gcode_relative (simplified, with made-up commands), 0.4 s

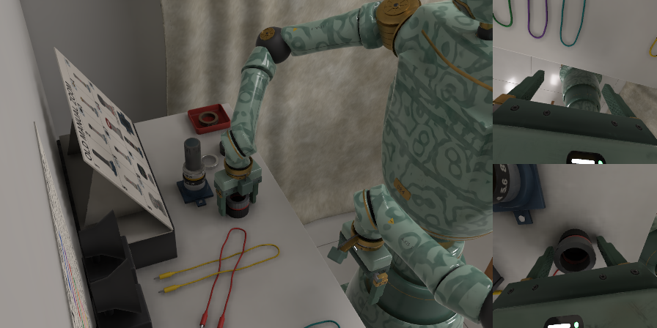R 459 -229 822, 0 -1 -100, -99 -13 0, 80. L 343 136 918, 0 0 -100, 0 -100 0, 110. Base. Camera 849 671 1874, -31 -67 -68, -92 40 2

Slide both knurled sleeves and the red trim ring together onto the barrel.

T1 G91 G1 X-0.2 Y0.0 Z-0.3 A0.0 B0.0 C0.0 S48.6
